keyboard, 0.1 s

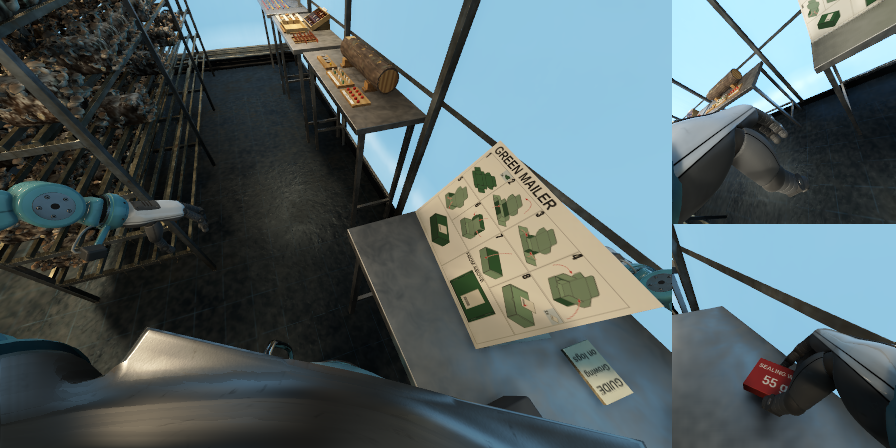R 642 568 297, -32 87 38, 77 0 64, 31, tips 15 12 124, 15 72 125, 6 44 69. L -356 446 296, 0 100 0, -66 0 -75, 67, tips 15 -6 125, 21 -88 126, 4 -88 125. Base. Head 11 53. Camera 595, 0 80 60, 100 0 0

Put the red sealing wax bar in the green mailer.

R> r16 x15 middle 0 0 -1
